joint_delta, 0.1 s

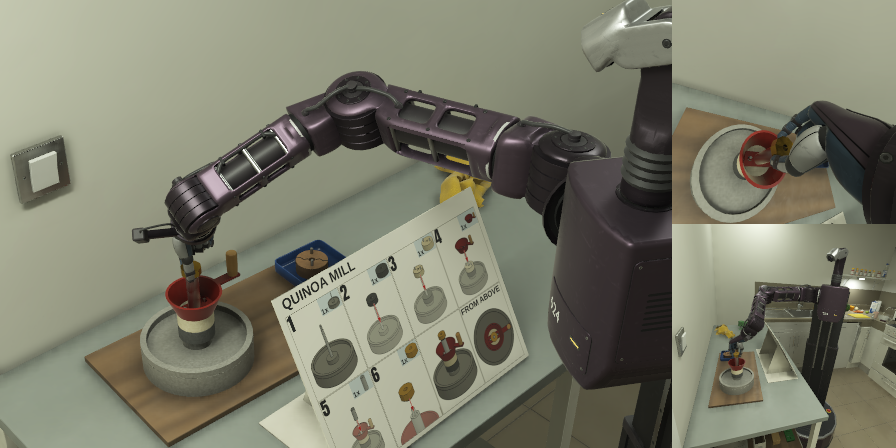R joints 92 51 -116 71 64 -81 117, 543 -436 198, 1 1 -100, 1 -100 -1, 13, tips 9 21 104, 16 57 106, 6 38 53, -8 35 47, -18 35 43. Torso joints 828. Base. Camera 577 884 1175, -16 -81 -57, -98 19 1

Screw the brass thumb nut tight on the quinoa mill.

R507487484481525489514487t509522493i500478491m500500500r499501499l500500500 B500500500
